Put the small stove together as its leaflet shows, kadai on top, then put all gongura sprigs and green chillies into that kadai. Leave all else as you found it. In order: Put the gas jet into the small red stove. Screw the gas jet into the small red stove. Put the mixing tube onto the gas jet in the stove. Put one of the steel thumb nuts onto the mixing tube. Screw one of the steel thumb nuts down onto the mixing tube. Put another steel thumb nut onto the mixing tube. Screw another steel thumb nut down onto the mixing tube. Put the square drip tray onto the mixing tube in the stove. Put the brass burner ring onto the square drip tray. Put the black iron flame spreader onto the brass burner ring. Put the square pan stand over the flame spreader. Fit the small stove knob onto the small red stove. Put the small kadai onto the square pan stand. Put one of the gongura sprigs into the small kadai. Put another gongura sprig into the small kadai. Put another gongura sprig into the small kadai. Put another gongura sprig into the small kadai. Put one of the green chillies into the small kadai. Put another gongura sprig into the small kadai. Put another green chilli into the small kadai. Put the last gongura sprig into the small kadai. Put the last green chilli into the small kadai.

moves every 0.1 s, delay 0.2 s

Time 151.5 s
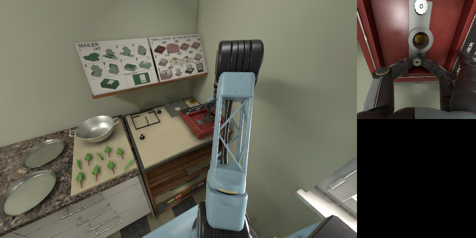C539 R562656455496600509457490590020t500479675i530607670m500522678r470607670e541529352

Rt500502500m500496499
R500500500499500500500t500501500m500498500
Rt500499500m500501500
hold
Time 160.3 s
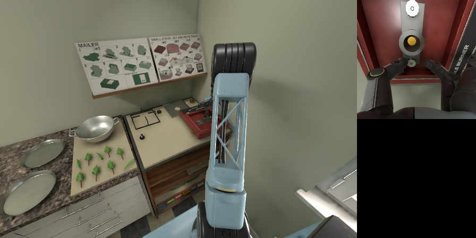C539 R558656458497600507457493590039t500466677i530625657m500528678r470625657e538531355

R516501481t500502500
R514501497t500499500
R513501507
R516500507
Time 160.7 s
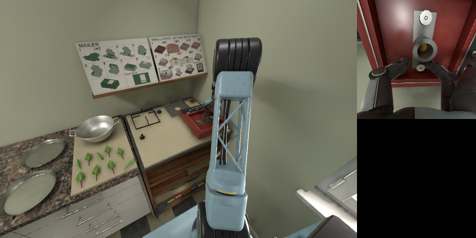C539 R560657451497600507457492590034t500471676i530625657m500528678r470625657e538527351

R517500504m500497499
R514501505m500494498
R503499516m500493498
R491497527m500493499
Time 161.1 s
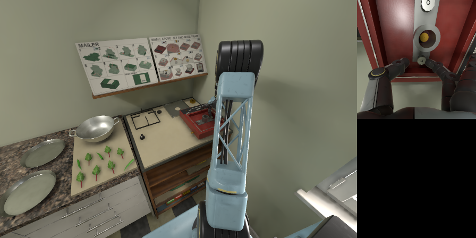C539 R564657453497600507456492590040t500470676i530625657m500533679r470625657e541529352

R484498519m500499500
R485499503
R486498493m500502501
R483500493
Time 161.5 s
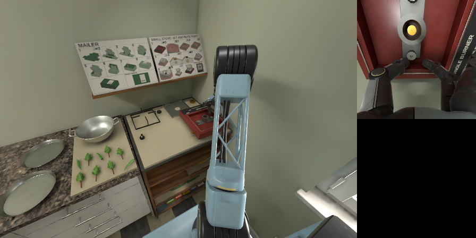C539 R564657460497600506457493590033t500470676i530625657m500526677r470625657e541533357

R483500495t500504499m500501500
R485500495
R496502484t500506499
R509504473t500506499
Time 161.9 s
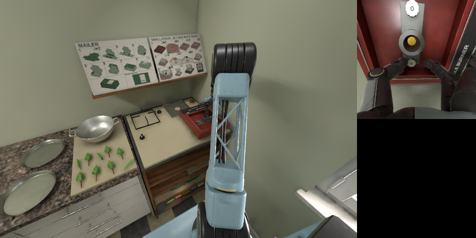C539 R558656458497600507457493590039t500466676i530625657m500528678r470625657e538531355

R517502480t500502500
R514500497t500499500
R512500508e502505507
R516500507
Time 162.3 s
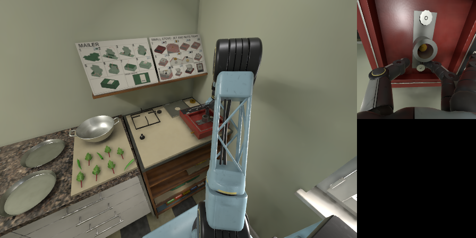C539 R559657451497600507457493590033t500471676i530625657m500528678r470625657e539527350

R517500504m500497500
R515501505m500495499
R503499517m500493499
R490497527m500494499
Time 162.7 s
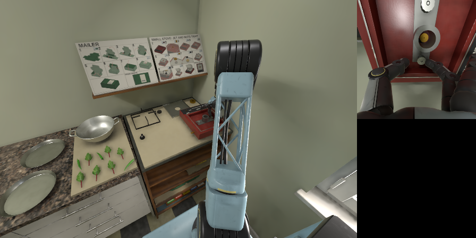C539 R565657453497600507456492590039t500470676i530625657m500533679r470625657e540529352

R484498519m500499500
R486500502m500501500
R486499493
R483500493
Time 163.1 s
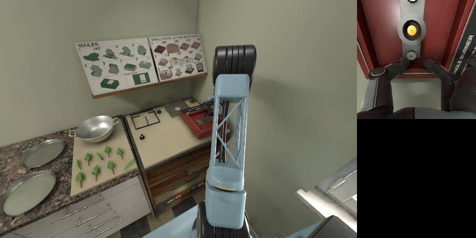C539 R563657460497600506457493590034t500469676i530625657m500527678r470625657e540533357

R482500495t500503500
R484500497
R490501499t500506499
R496500499
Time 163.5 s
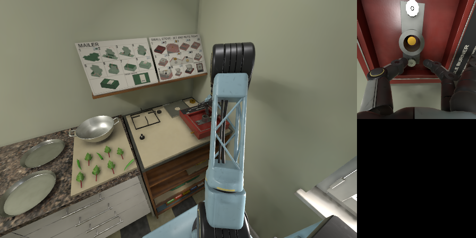C539 R559656458497600507456493590038t500466676i530625657m500528678r470625657e537531355

Rt500504499
hold
R501500498
R507502486
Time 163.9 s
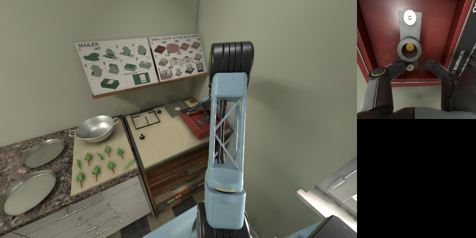C539 R555656457497600507457493590034t500470676i530625657m500528678r470625657e536530354

R513503475500501500500
R515502482t500499500
R514501498t500498500
R513501508
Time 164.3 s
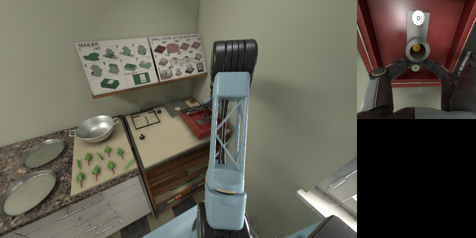C539 R558657452497600507457493590032t500472675i530625657m500528678r470625657e537528351

R515500507499500500500
R517500504
R515501505m500496499
R503499516m500495499
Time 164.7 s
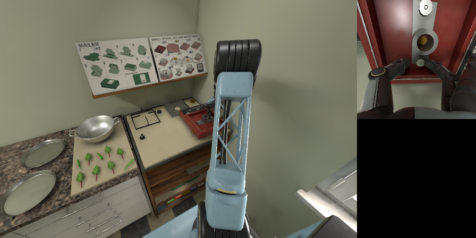C539 R563657453497600507457493590038t500470675i530625657m500531679r470625657e540529352

R489497527
R484498520m500499500
R486500503
R487499493t500501500m500501500
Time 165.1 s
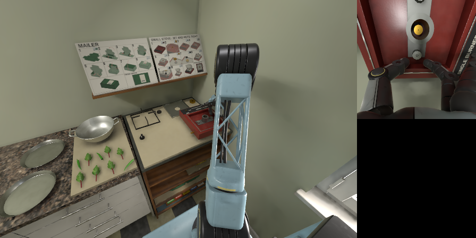C539 R565656459497600506457493590034t500470675i530625657m500528678r470625657e540533357

R483500493
R481501495
R484502495t500505500
R497503484
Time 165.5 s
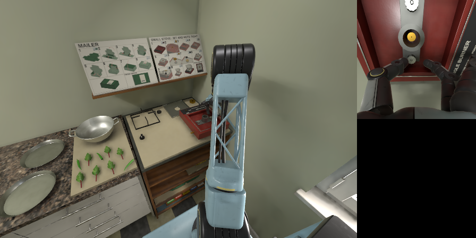C539 R560656459497600506457493590038t500466676i530625657m500528678r470625657e538532356

R510503473t500505499
R516501480t500502499
R514501497t500499500
R512501508
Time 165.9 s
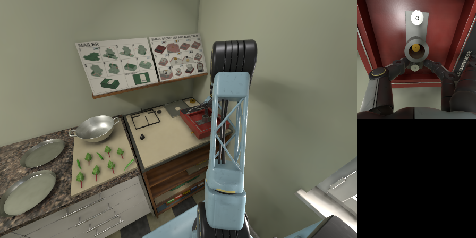C539 R558657452497600506457493590034t500471676i530625657m500528678r470625657e537528351

R515500507
R517500504m500498500
R515501505m500496500
R503500517m500495500
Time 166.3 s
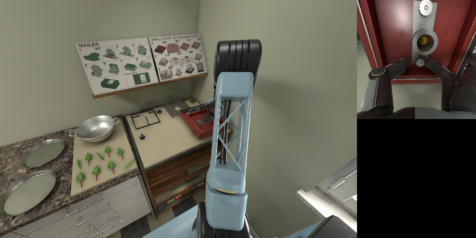C539 R563657452497600506457493590037t500470676i530625657m500531678r470625657e540529352

R489497527
R483497519m500499500
R486499502m500501500
R487499493
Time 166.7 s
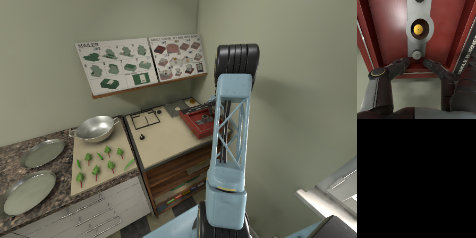C539 R566657458497600506457493590034t500470676i530625657m500528678r470625657e541533357

R484500494
R482501495t500503500
R484502494t500505499
R497503483t500506499
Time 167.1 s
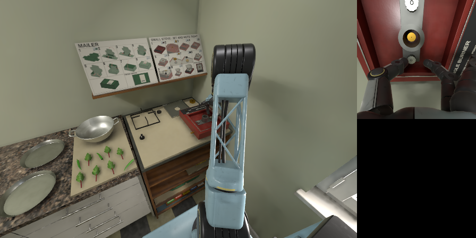C539 R560656459497600506457493590039t500466677i530625657m500528678r470625657e538532356

R511503471
R517501478t500501500
R514500496t500499500
R512501508
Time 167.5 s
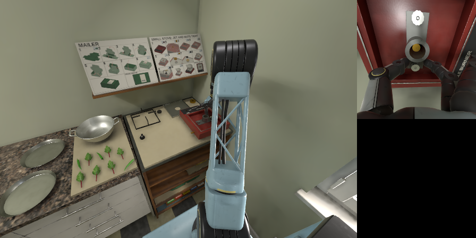C539 R558657452497600506457493590034t500471676i530625657m500528678r470625657e538528351

R516501507m500498499
R518501504m500496499
R515501505
R502499519m500492499
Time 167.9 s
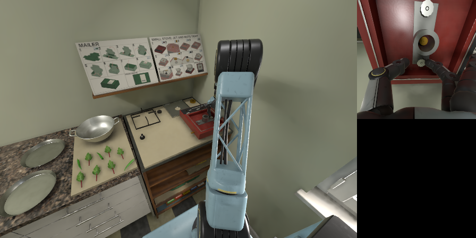C539 R563657452497600506457493590038t500470676i530625657m500532679r470625657e540529352

R488498531m500493499
R482498523m500498500
R485499504m500501500
R485499494
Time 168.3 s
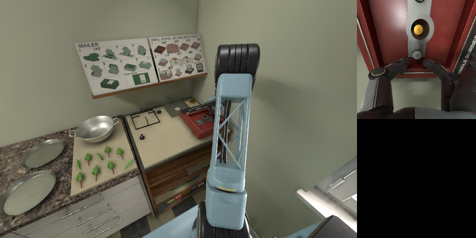C539 R565656459497600506457493590033t500470676i530625657m500527678r470625657e541533357

R483500493t500503499m500502500
R481501494t500505499
R482501494t500508499
Rt500508499
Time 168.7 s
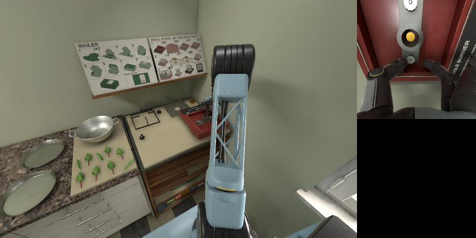C539 R560656459497600506457494590040t500464677i530625657m500527678r470625657e538532356

Rt500507499
Rt500501499
Rt500499500
R501500497
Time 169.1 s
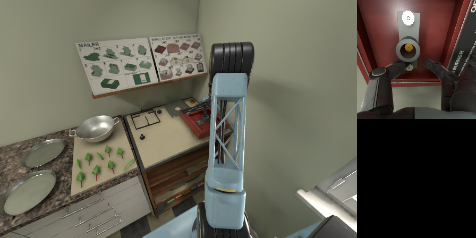C539 R555656458497600506457493590034t500471676i530625657m500528678r470625657e537531355

R508502483t500498500
R515503471
R517501479
R514500497
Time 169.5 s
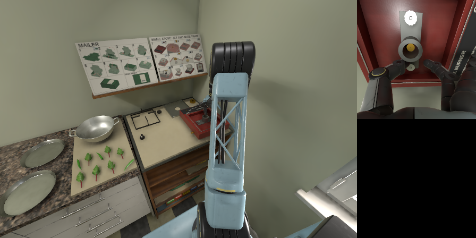C539 R556657455497600506457493590034t500471676i530625657m500528678r470625657e537530353

R513501507
R517501507
R519501505m500497500
R516503506m500495500
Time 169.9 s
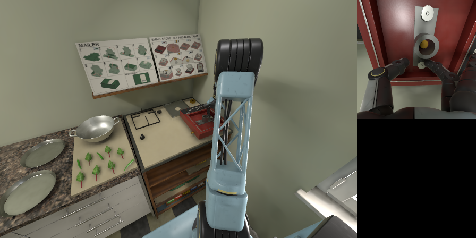C539 R562657451497600506457493590037t500469676i530625657m500530678r470625657e540528351

R502501519m500494500e497511515
R488498532m500495500
R481498524m500499500
R485500504m500501500
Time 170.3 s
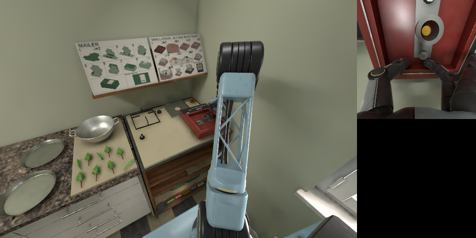C539 R567657454497600506457493590036t500469676i530625657m500529678r470625657e541531354

R487499493501500500500t500502500
R483500493
R482501493t500503500
R481503493
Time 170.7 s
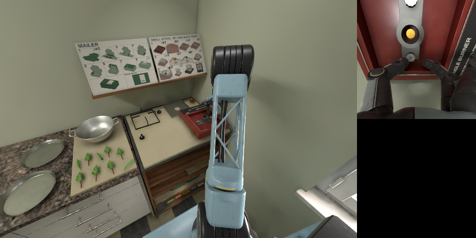C539 R561656460497600506457493590036t500468676i530625657m500527678r470625657e538533357

R489503497t500505500
R497501499
Rt500501500
hold
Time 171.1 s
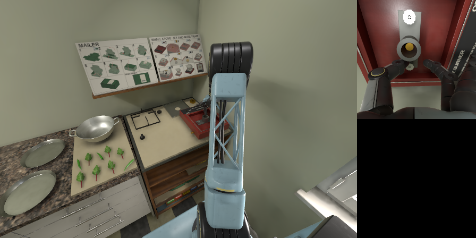C539 R556656458497600506457493590035t500469676i530625657m500528678r470625657e536531355

R500498500
R500490500t500499500
R500480500
R499476500
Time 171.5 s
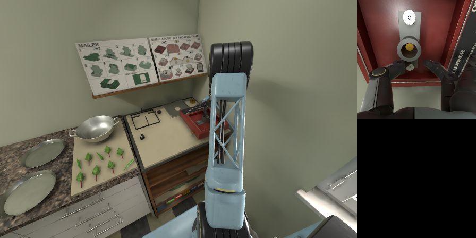C539 R555656457497600506457493590033t500471676i530625657m500528678r470625657e536531354

R500478500
R500487500
hold
R500500500
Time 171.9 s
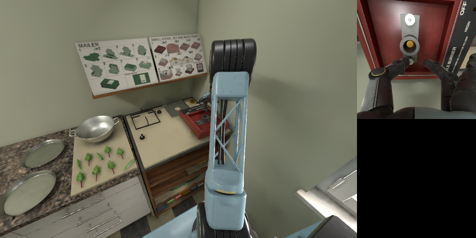C539 R555648458497600507457493590034t500470676i530625657m500528678r470625657e536528351

hold
Rt500499500m500501500
Rt500491503m500509503
Rt500471506m500529505
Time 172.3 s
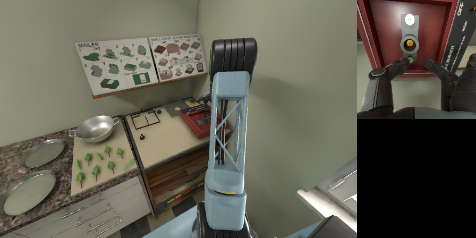C539 R555646458497600506457493590034t500470676i530625657m500528678r470625657e536528351

Rt500451503m500543503
Rt500448497m500550497
Rt500465495m500536495
Rm500519495
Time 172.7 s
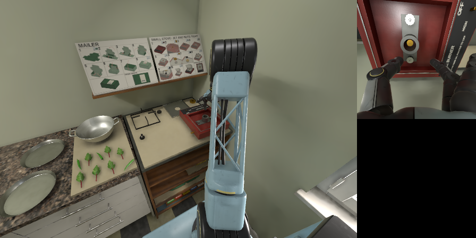C539 R555646458497600506457493590087t500445682i530625657m500555684r470625657e536528351

Rt500490497
hold
R499499500t500499499m500499500
R492496502t500505499m500495500
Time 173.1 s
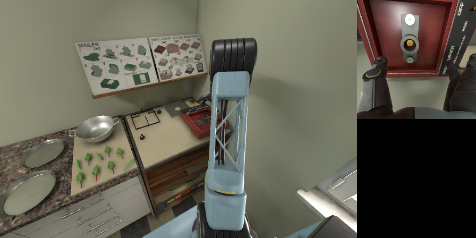C539 R555646458497600506457493590152t500410677i530625657m500590678r470625657e536528351

R484492504t500509499m500492500
R480490505501499500500t500509499m500491500
R480491505t500510499m500490499
R480492505t500509500m500490500
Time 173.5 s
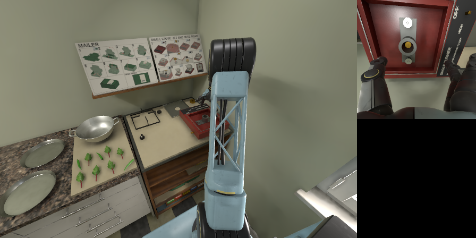C539 R553645458497600506457493590151t500412677i530625657m500586678r470625657e534528351

R479493505500500501500t500508500m500490500
R479493504t500506500m500490500
R479494503501499501500t500506500m500489500
R477495504t500507500m500489500
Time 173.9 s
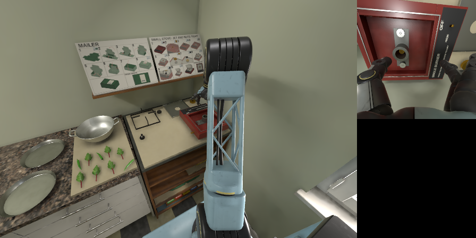C539 R544641460497600507457492590124t500424676i530625657m500572678r470625657e532527350

R478496504t500508499m500489500
R478496504t500508499m500489500
R478497503501499500500t500508500m500489500
R478497503t500508500m500489495
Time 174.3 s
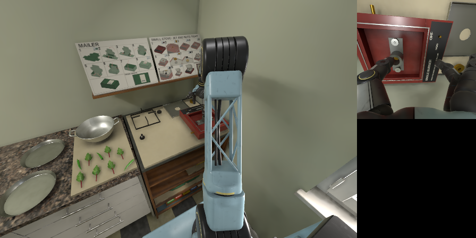C539 R535639462496600508456491589102t500432676i530625657m500558678r470625657e528527350

R478498503t500509500m500488490
R478498503501500501500t500510500m500489486
R478499502t500509500m500490487
R477499502501499501500t500509497m500491492
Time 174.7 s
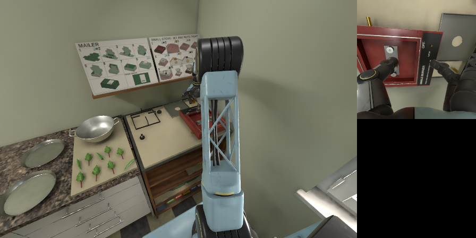C539 R525638463496600509455490589078t500441676i530625657m500543673r470625657e525527350

R477500503t500510492m500491497
R478500503t500511487m500490499
R478500502501499500500t500511485m500493500
R477500502t500510489m500495500
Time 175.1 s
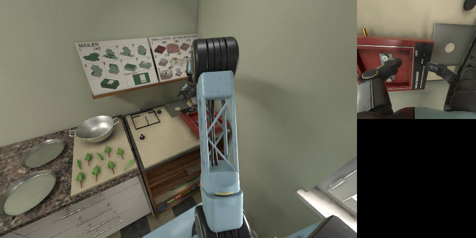C539 R516638465495599510455489588053t500453673i530625657m500530661r470625657e522527350

R477500502501500501500t500508494m500495500
R477500502501500501500t500507499
R478502503501499501500t500506501
R479505504t500505501
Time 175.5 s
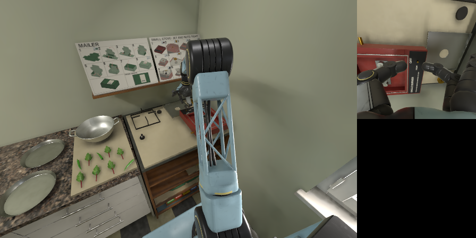C539 R508638465495599511454488588033t500466658i530625657m500523660r470625657e519528350

R481510505t500506500
R486515506501500500500t500505500
R490518506t500505500
R493519506t500501499i500499501m500497499r500499501
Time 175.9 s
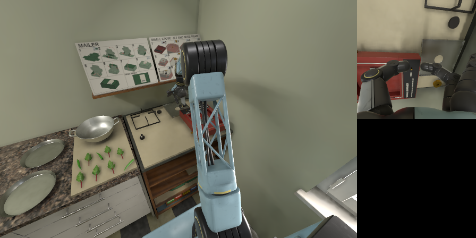C539 R497640467494599512454487588023t500473658i530625657m500519660r470625657e515530352

R495521506t500501500i500499500m500501500r500499500
R497522506t500502500i500499500m500501500r500500499
R498521506i500501499r500501499
R497521507t500501500
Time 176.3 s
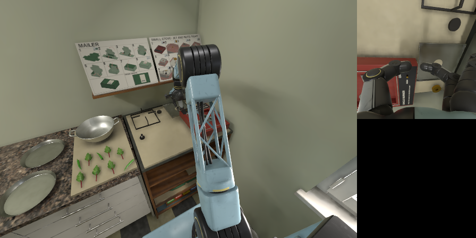C539 R494647469494599512454486587018t500477658i530625657m500518660r470624657e513533356

R497521507
R497521506
R497521506
R497521506
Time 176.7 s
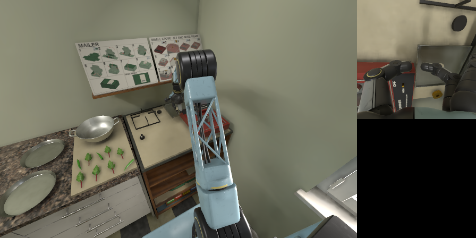C539 R493657472494599512454486587018t500478658i530625656m500520660r470625656e512538361

R497520506
R498512504
hold
hold
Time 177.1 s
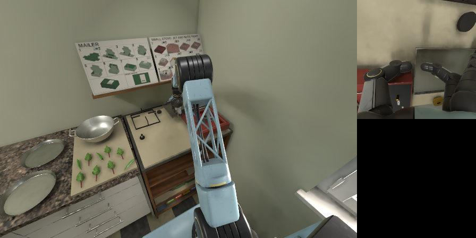C539 R492666475494599512454486587018t500478658i530625657m500520660r470625657e511542366

hold
R501509499
R502518499
R501519500
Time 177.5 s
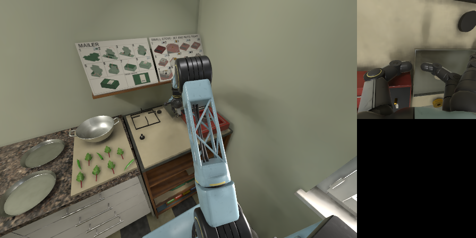C539 R491667476494599513454486587018t500478658i530625657m500520660r470625657e511543366

R500512501
R500509500
R501508500
R501505500
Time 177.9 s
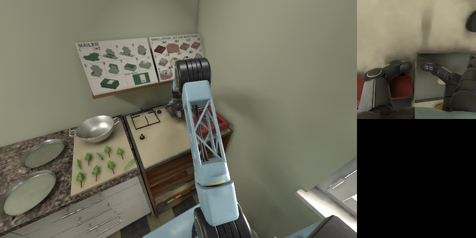C539 R492673475494599512454486587018t500478658i530625657m500520660r470625657e511545369

Rt500503501m500496500
Rt500503501m500495500
Rm500495500
Rt500503501m500495500
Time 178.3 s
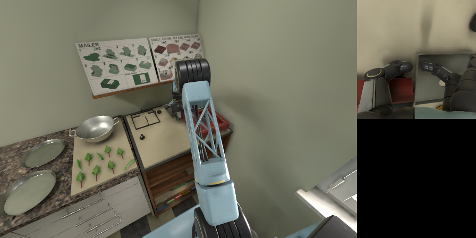C539 R492675475494599512454486587017t500479657i530625657m500520660r470625657e511546369

Rm500495500
Rt500503501m500499500
Rt500503501m500501500
Rt500503501
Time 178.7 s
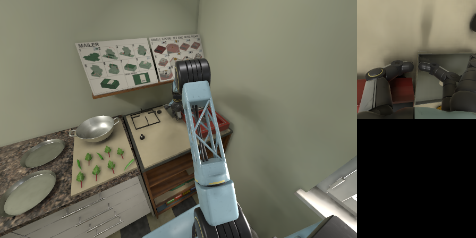C539 R492675475494599512454486588009t500482657i530625657m500514660r470625657e511546369

Rt500503501
Rt500504501
R499503501
Rt500503501
Rt500503501
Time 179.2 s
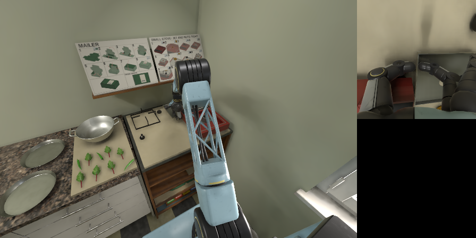C539 R492675475494599512454486587005t500486657i530625657m500514660r470625657e511546369

Rt500503501
Rt500499500m500498499
Rt500503497i500495504m500489494r500495504
Rt500508494i500493506m500482489r500493506
